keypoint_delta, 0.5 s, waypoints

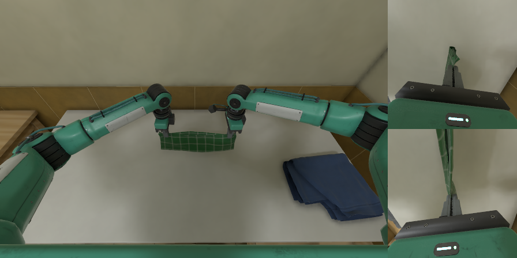R 159 588 478, -1 100 -1, -5 1 100, 3. L -123 587 483, 0 100 0, 6 0 100, 2. Base. Head 0 49. Camera 1544, 0 75 66, 100 0 0

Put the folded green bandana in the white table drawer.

R552469466500502521498496529 L551469457502497530501502521 B500500500 E500500
